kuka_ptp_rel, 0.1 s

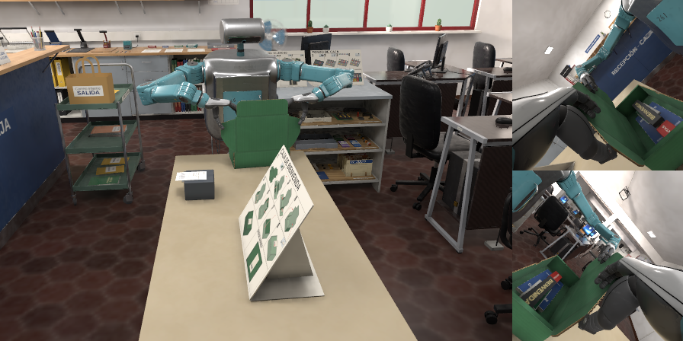R joints 87 47 -70 93 128 -58 -61, 524 -99 210, 8 42 -91, -5 91 41, 65, tips 13 5 124, 21 85 125, 5 85 125. L joints 95 59 -82 95 139 -56 -70, 516 168 211, 11 -41 -91, 0 91 -41, 65, tips 13 -5 124, 21 -86 125, 5 -85 125. Torso joints 231. Base. Camera 2245 -262 715, -91 14 -39, 16 99 0

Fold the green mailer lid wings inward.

R: PTP_REL {A1 0.47, A2 1.51, A3 -1.30, A4 3.62, A5 -2.96, A6 4.34, A7 5.95}
R: GRIP(62.9)
R: SET_thumb({thumb_x 1.0, thumb_y 0.8, thumb_z -0.2})
L: PTP_REL {A1 0.90, A2 1.33, A3 -1.24, A4 3.41, A5 -2.80, A6 4.22, A7 5.81}
L: GRIP(62.5)
L: SET_thumb({thumb_x 1.0, thumb_y -0.9, thumb_z -0.2})
